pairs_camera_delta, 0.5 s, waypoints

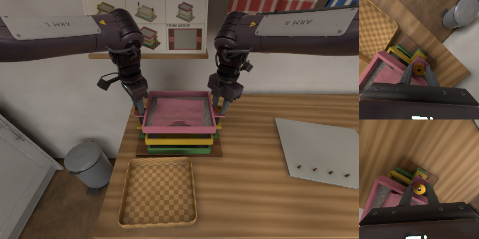R 149 -45 595, 0 68 74, 59 60 -55, 33. L -154 -45 595, 0 68 74, -59 -60 55, 33. Base. Head 0 47. Camera 592, 0 -68 -73

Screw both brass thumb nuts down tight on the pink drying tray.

R: position x=+1 y=+0 z=+0 rotation rx=+0.0 ry=-0.4 rz=-0.5 grip=-16 | L: position x=+0 y=+0 z=+0 rotation rx=-0.1 ry=-0.4 rz=-0.4 grip=-16 | base forward=+0 left=+0 turn_left=+0.0
